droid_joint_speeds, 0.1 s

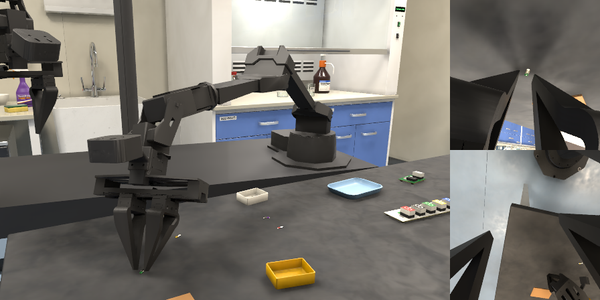R joints 48 1 98 -1 79 12, 307 -201 155, 3 0 -100, -59 81 -2, 66. L joints 52 58 36 -14 59 19, 506 -41 16, 44 -24 -87, 59 80 8, 14. Camera 928 -68 259, -92 30 -24, 31 95 0

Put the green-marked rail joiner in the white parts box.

[0.00, 0.00, 0.00, 0.00, 0.00, 0.00, 0.00, 0.02, 0.00, 0.00, 0.01, -0.01, 0.01, 0.96]
